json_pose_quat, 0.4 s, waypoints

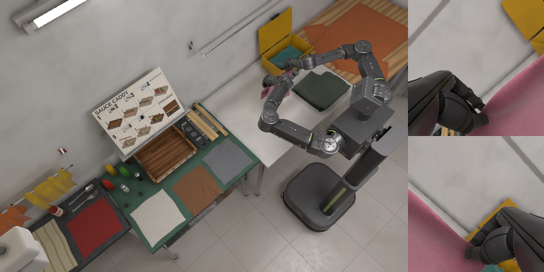R 611 -119 298, 20 0 -98, 98 0 20, 1, tips 12 31 106, 14 45 106, 4 46 106, -11 40 103, -23 40 92. L 610 47 297, 20 0 -98, -98 1 -20, 0, tips 13 -28 105, 18 -43 106, 2 -39 105, -10 -38 103, -23 -40 92. Base. Camera -137 986 1821, 42 -24 -87, -64 -76 -10
{"right": {"position": [0.611, -0.119, 0.298], "rotation": [0.072, 0.703, 0.704, 0.070], "gripper": 0.001, "thumb": [0.012, 0.031, 0.106], "index": [0.014, 0.045, 0.106], "middle": [0.004, 0.046, 0.106], "ring": [-0.011, 0.040, 0.103], "little": [-0.023, 0.040, 0.092]}, "left": {"position": [0.610, 0.047, 0.297], "rotation": [0.070, -0.702, 0.705, -0.070], "gripper": 0.000, "thumb": [0.013, -0.028, 0.105], "index": [0.018, -0.043, 0.106], "middle": [0.002, -0.039, 0.105], "ring": [-0.010, -0.038, 0.103], "little": [-0.023, -0.040, 0.092]}, "base": [0.000, 0.000, 0.000]}

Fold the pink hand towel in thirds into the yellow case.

{"right": {"position": [0.614, -0.125, 0.322], "rotation": [0.073, 0.706, 0.701, 0.074], "gripper": 0.000, "thumb": [0.015, 0.058, 0.094], "index": [0.016, 0.031, 0.100], "middle": [0.004, 0.039, 0.103], "ring": [-0.011, 0.039, 0.102]}, "left": {"position": [0.613, 0.042, 0.323], "rotation": [0.075, -0.702, 0.705, -0.073], "thumb": [0.015, -0.052, 0.096], "index": [0.016, -0.027, 0.098], "middle": [0.004, -0.033, 0.102], "ring": [-0.011, -0.038, 0.102]}}
